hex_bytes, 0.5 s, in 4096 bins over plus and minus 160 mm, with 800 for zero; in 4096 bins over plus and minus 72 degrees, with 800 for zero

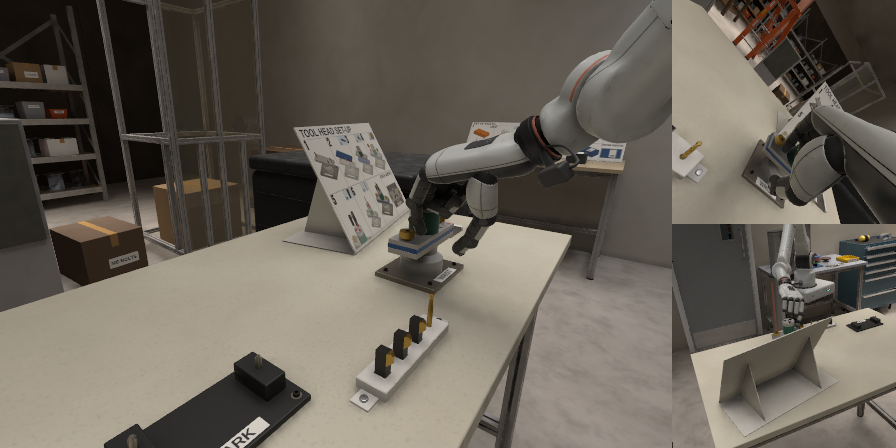R 174 194 559, -4 93 36, -78 -25 57, 29, tips 21 32 176, 20 102 177, 9 61 105, -14 57 94, -30 56 84. Base. Camera 296, 0 30 95, 100 0 0

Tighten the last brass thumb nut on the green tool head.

91B8E67E9800800800CC980080080080480F80D800800800800800800800800800800800800
